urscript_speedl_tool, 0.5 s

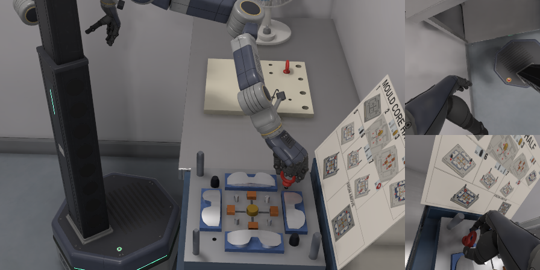R 240 990 1097, -1 100 1, 84 1 -54, 24, tips 15 19 124, 15 72 125, 6 45 63, -10 42 56, -22 42 51. L -378 1023 1901, -63 73 -25, -58 -66 -48, 96, tips 15 12 123, 21 -106 124, 4 -106 125, -13 -107 122, -28 -104 102. Base. Camera 1087, 1 62 79, 100 -1 0

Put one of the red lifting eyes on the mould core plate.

speedl(in_tool([0.000, 0.001, 0.014, 0.00, 0.00, 0.00]), a=5) # right
rq_move(231) # right
set_thumb([-0.003, 0.001, 0.002]) # right
set_index([0.000, 0.000, 0.000]) # right
set_middle([0.000, 0.000, 0.000]) # right
set_ring([0.000, 0.002, -0.002]) # right
set_little([0.000, 0.000, 0.000]) # right
speedl(in_tool([0.000, 0.000, 0.000, 0.00, 0.00, 0.00]), a=5) # left
rq_move(0) # left
set_thumb([0.000, 0.000, 0.000]) # left
set_index([0.000, 0.000, 0.000]) # left
set_middle([0.000, 0.000, 0.000]) # left
set_ring([0.000, 0.000, 0.000]) # left
set_little([0.000, 0.000, 0.000]) # left
set_base([0.000, 0.000, 0.000])
